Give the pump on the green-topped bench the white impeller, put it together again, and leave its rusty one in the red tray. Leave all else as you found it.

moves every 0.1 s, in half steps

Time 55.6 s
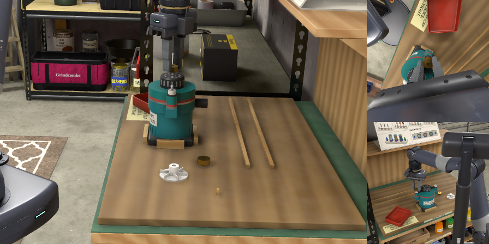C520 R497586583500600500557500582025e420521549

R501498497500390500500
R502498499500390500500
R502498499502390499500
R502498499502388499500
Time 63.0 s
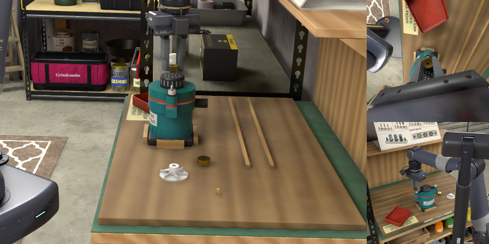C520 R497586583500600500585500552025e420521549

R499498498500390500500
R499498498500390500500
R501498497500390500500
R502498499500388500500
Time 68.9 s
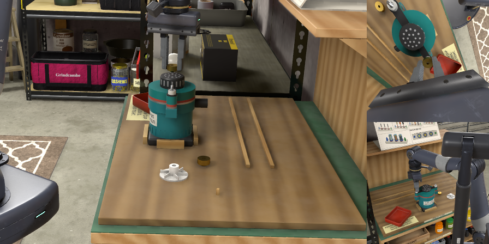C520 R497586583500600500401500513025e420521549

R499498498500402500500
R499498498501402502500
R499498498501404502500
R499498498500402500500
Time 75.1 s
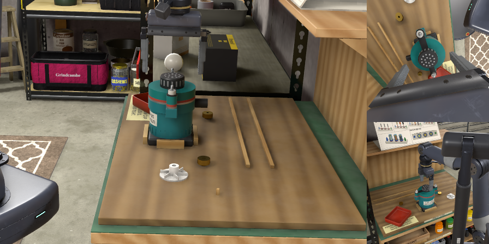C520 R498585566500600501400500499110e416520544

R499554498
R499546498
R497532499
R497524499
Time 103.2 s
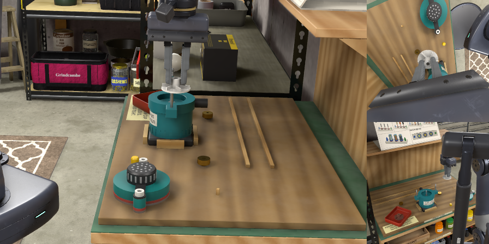C520 R500577530500600500400500499018e415519535

R494484606
R493494609
R493502609
R493510604
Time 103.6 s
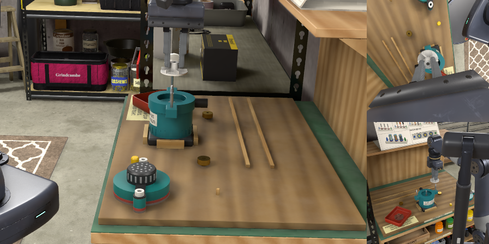C520 R498576554500600500400500499018e415519540

R495528587
R495546562
R496552534500500500500
R496546514
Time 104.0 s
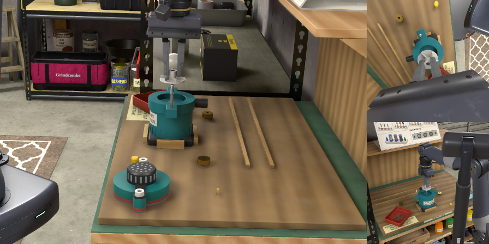C520 R498586566500600499400500499018e417520544

R496526502
R497508499
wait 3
R499500498
R501504497
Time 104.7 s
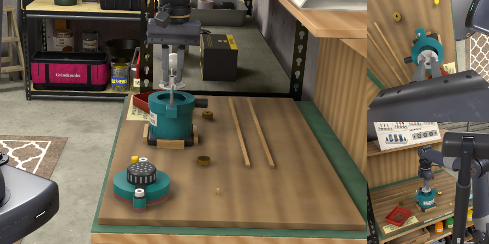C520 R498588566500600500400500499018e417520544

R499508498
R499510498
R497508499
R496508497
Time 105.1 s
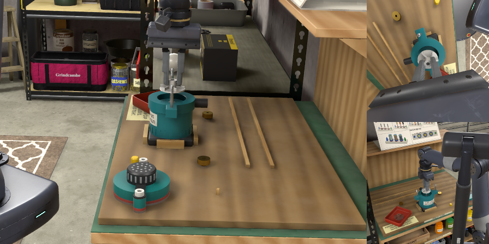C520 R498590566500600500400500499018e417520544

R499510498
R499512498
R499512498
R499514498
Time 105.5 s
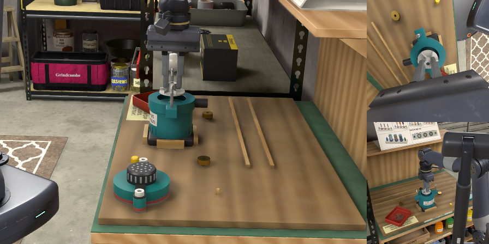C520 R498592566500600500400500499018e417520544

R499516498
R499516498
R499516498
R499516498
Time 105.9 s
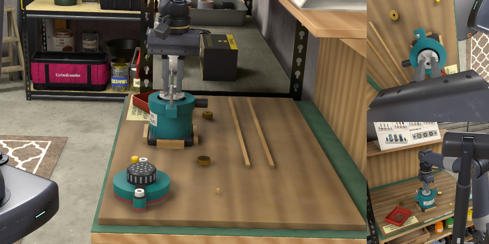C520 R498594566500600500400500499018e418520544

R499516498
R499516498
R499518498
R499518498
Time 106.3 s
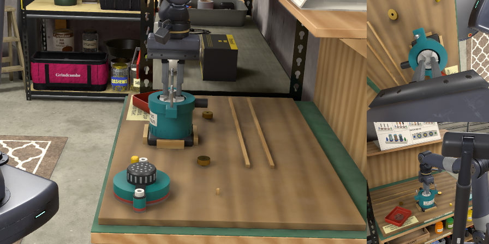C520 R498596566500600500400500499018e418520544

R499516498
R499512498
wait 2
R499512498
hold
R499516498
R499518498
hold
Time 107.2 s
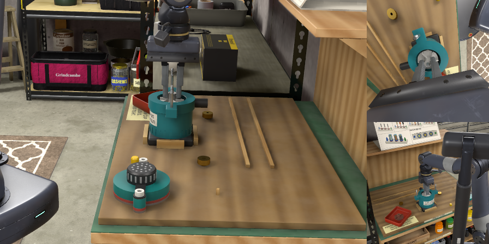C520 R498597566501600500400501499018e418520544

hold
R499512498
R499508498500500500512
R499506498
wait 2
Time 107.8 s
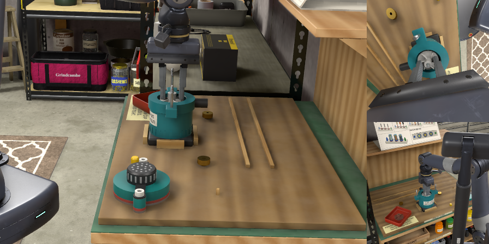C520 R498598566500600500400500499030e418520544

hold
hold
R497474499
R496446497
R491424484
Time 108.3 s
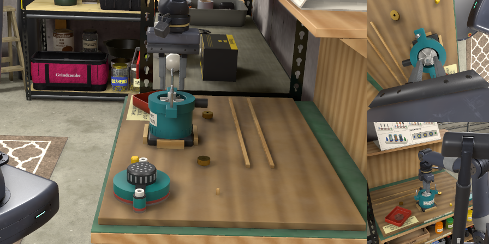C520 R497591566500600500400500499030e417520544

R484420466
R470436441
R460462422
R453484409
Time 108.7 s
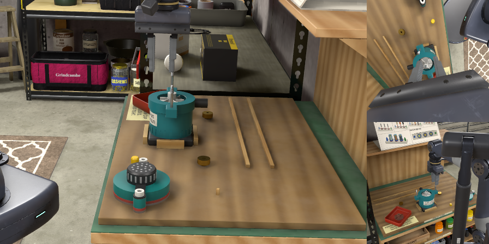C520 R491579552501600500400501499030e408517540

R452500408
R456522410
R460544422
R471570443
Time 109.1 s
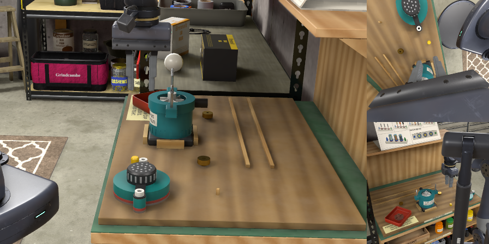C520 R482586534501600500400501499030e398516537

R482590467
R491600484
R495596496
R497576499
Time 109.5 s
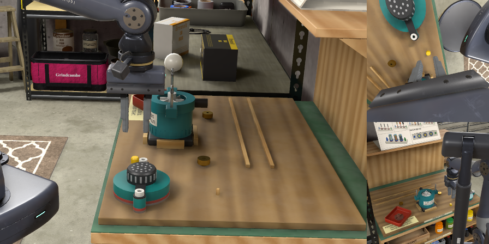C520 R480607531500600500400500499030e401516536

R497552499500500500500
R499526498
hold
hold
hold
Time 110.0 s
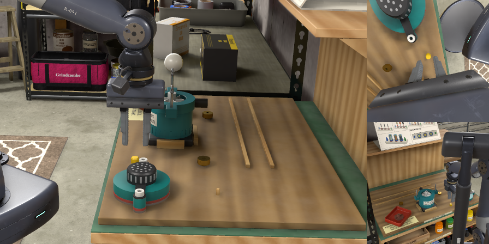C520 R480612531500600500400500499030e404517536

R498516501
R497534499
R497536499
R497528499
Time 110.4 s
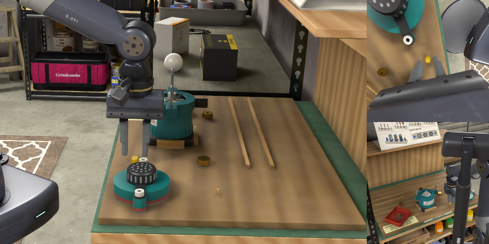C520 R480618531500600500400500499030e407517536

R500524500
R499520498
R499510498
R497502499
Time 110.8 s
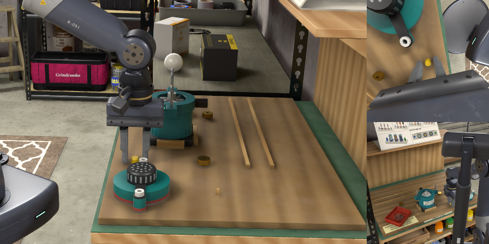C520 R480622531500600500400500499030e409518536

hold
hold
R500498500500500500477
hold
hold
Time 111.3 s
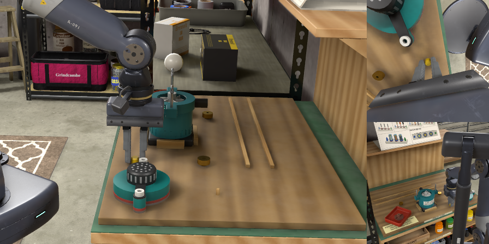C520 R480622531500600500400500499016e409518536

hold
hold
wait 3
R499476498
R499450498
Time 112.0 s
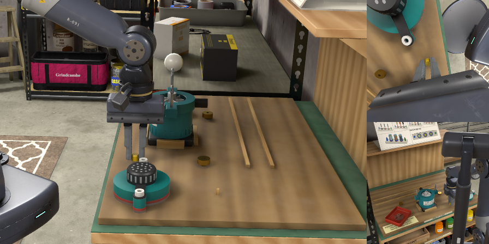C520 R480618531500600500400500499015e408517536

R499424498
R500408500
R500400500
R501400502
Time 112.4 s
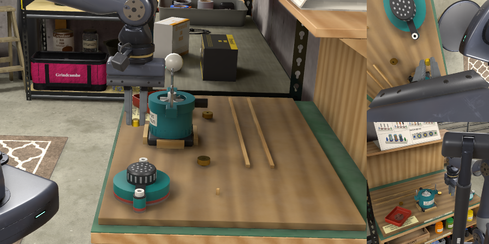C520 R480598531501600500400501499015e400516536

R506404511
R512410526
R523428547
R533450564
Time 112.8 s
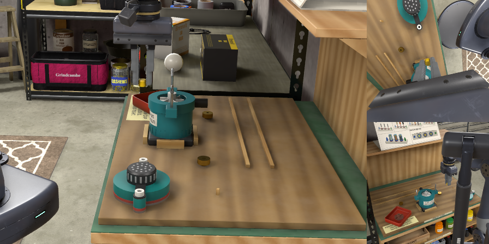C520 R484580539500600500400500499015e399516537

R541474580
R543492588
R543504588
R539512581
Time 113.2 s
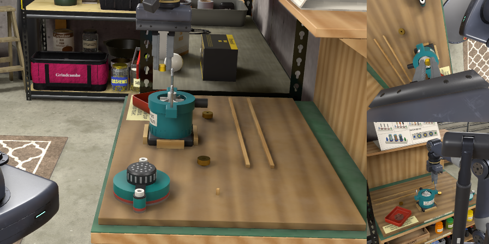C520 R493579558500600500400500499015e409518540

R531532565
R520550546
R511550524
R505540509
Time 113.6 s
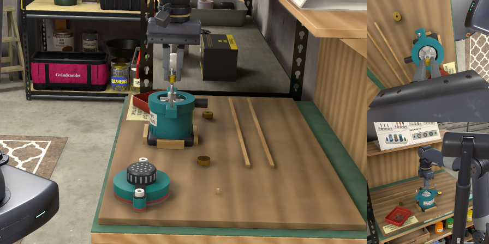C520 R498589566500600500400500499015e417520544

R500522500
hold
hold
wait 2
R497500499
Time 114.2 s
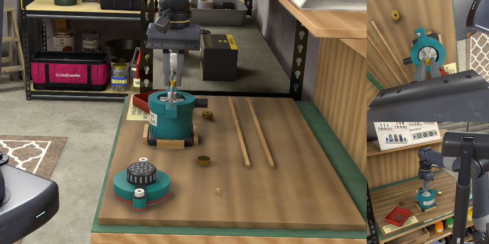C520 R498591566500600500400500499015e417520544

R497504499
R499508498
R499508498
R496508497
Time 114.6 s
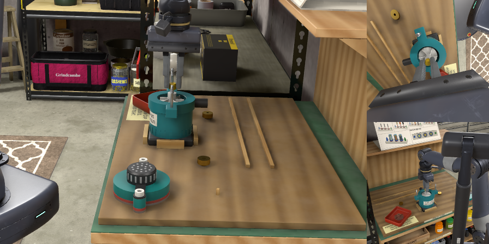C520 R498592567500600500400500499015e418520544

R496510497
R499510498
R500510500
R499510498
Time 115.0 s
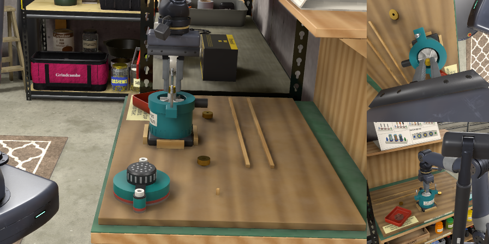C520 R498594566500600500400500499015e418520544

R499512498
R499518498
hold
R497520499
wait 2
R499522498
R499524498
hold
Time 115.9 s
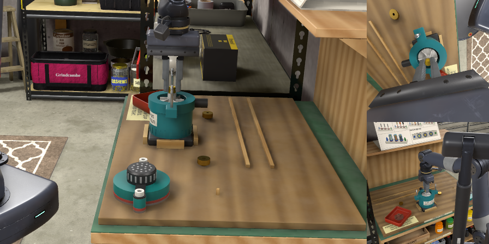C520 R498594566501600500400501499015e418520544

hold
R500524500
hold
R500522500
R500510500
R500498500
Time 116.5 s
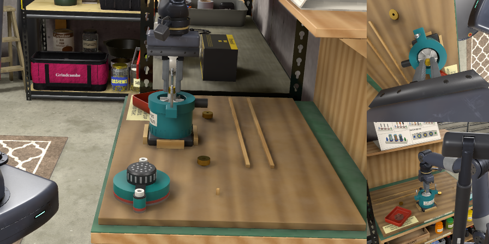C520 R498594566500600500400500499015e418520544

R500496500
hold
hold
R499498498500500500500
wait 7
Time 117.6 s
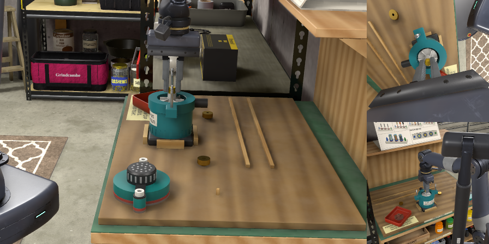C520 R498594566500600500400500499015e418520544

R499498498500500500515
hold
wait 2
R497500499
hold
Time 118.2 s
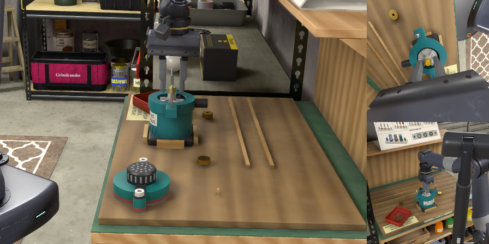C520 R498594566500600500400500499030e418520544

hold
R499494498
R499472498
R498446496
R495434482
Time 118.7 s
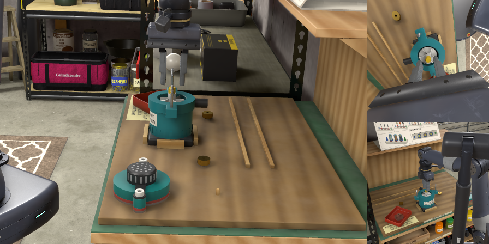C520 R498588566500600500400500499030e417520544

R492438461
R487458434
R482478412500500500540
R479492398500500500540
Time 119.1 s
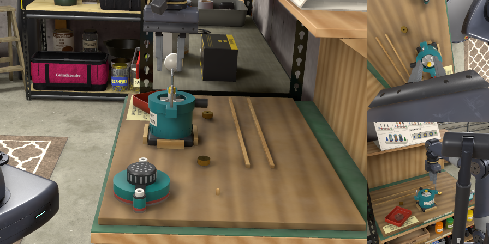C520 R496579556500600500400500499030e412518540

R479498393500500500540
R480498392500500500540
R480498392500500500540
R479500391500500500540
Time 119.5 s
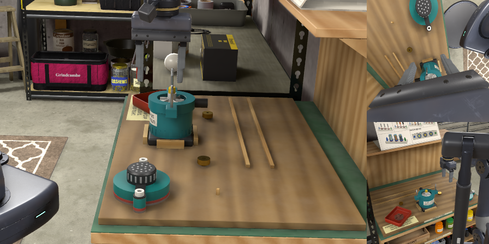C520 R492579533500600501400500499066e407517536

R478502392498500501540
R479510393
R480524400
R485548417
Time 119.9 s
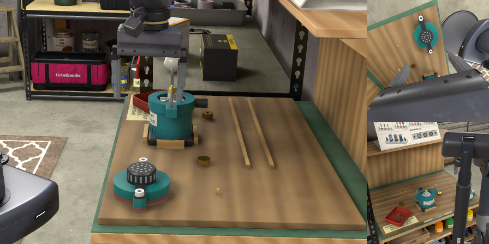C520 R487581507500600500400500499106e407517532

R488572440
R494588467
R497592486
R498576496
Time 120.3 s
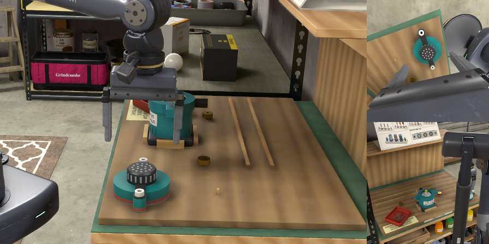C520 R486599498500600500400500499110e411518529

R498550501
R498526501
hold
hold
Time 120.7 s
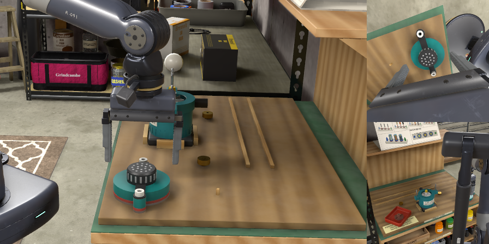C520 R486607498500600500400500499110e412519528

hold
R500524500
R499550498
R499560498502500499500
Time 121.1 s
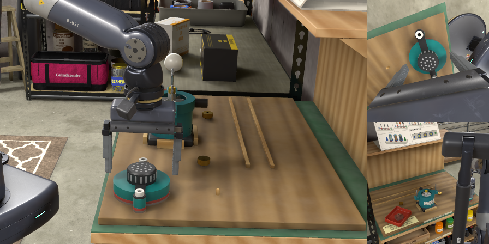C520 R486613498500600500400500499110e414519527

R497554499
R498540501
R498528501
R499514498
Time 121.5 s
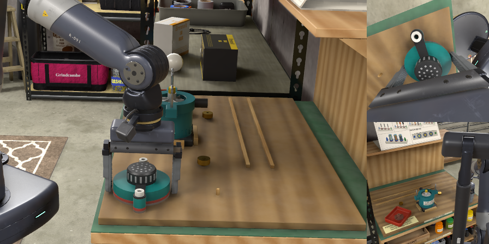C520 R486622498500600500400500499110e418521526

hold
hold
R498498501
hold
hold
hold
R498500501
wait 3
R500498500500500500480
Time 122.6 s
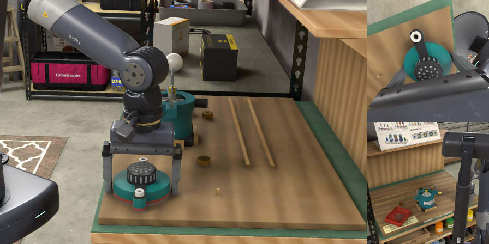C520 R486622498500600500400500499110e418521525

hold
hold
hold
hold
